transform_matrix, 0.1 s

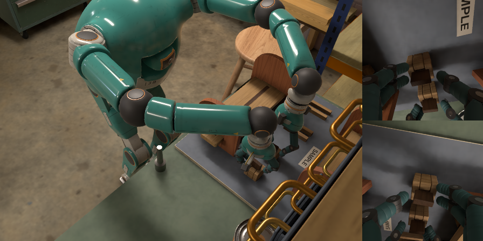R 649 -79 926, 0 20 -98, -97 -24 -5, 43, tips 0 -31 145, 12 29 146, -12 29 146. L 647 20 926, 1 -21 -98, 97 -23 5, 43, tips 0 31 145, 12 -29 147, -12 -29 147. Base. Camera 881 -626 1767, -45 46 -76, 70 71 2
right matrix: 0.247 -0.969 0.004 0.649 -0.950 -0.241 0.196 -0.079 -0.189 -0.053 -0.981 0.926; gripper: 0.043; thumb: 0.000 -0.031 0.145; index: 0.012 0.029 0.146; middle: -0.012 0.029 0.146
left matrix: 0.236 0.972 0.006 0.647 0.951 -0.230 -0.208 0.020 -0.200 0.055 -0.978 0.926; gripper: 0.043; thumb: 0.000 0.031 0.145; index: 0.012 -0.029 0.147; middle: -0.012 -0.029 0.147
base: 0.000 0.000 0.000

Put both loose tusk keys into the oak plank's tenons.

right matrix: 0.248 -0.969 0.004 0.649 -0.950 -0.242 0.196 -0.079 -0.189 -0.053 -0.981 0.925; gripper: 0.042; thumb: 0.000 -0.029 0.145; index: 0.012 0.028 0.146; middle: -0.012 0.028 0.146
left matrix: 0.236 0.972 0.006 0.647 0.951 -0.230 -0.208 0.020 -0.200 0.055 -0.978 0.925; gripper: 0.042; thumb: 0.000 0.029 0.145; index: 0.012 -0.027 0.147; middle: -0.012 -0.028 0.147
